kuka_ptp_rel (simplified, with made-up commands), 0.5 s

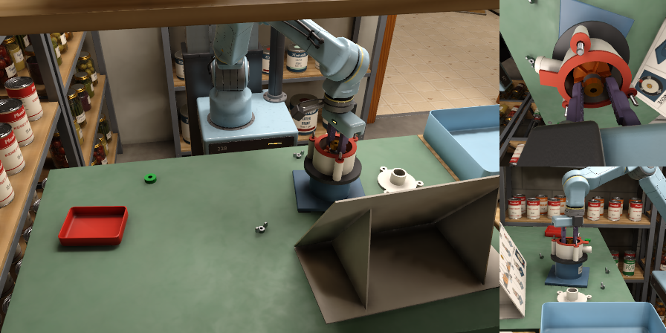R joints 7 35 41 81 -48 86 -96, 584 167 147, 0 -1 -100, 96 29 0, 32. Torso joints 423. Base. Camera 1390 -173 721, -78 14 -61, 17 98 1

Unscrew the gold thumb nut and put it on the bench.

PTP_REL {A1 -7.30, A2 -0.87, A3 -9.97, A4 -2.41, A5 5.72, A6 -0.27, A7 53.38}
